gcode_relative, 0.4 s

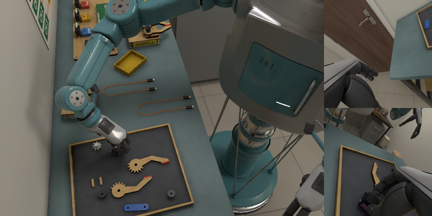R 510 -292 52, 0 -1 -100, -17 98 -1, 15, tips 15 32 124, 24 62 126, 6 62 125. L 393 194 150, 0 0 -100, -100 0 0, 96, tips 15 12 123, 21 -106 124, 4 -106 125. Base. Camera 742 67 814, -46 -36 -81, -62 79 0

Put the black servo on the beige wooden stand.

T1 G91 G1 X0.1 Y0.1 Z17.6 A0.0 B0.0 C0.0 S0.0
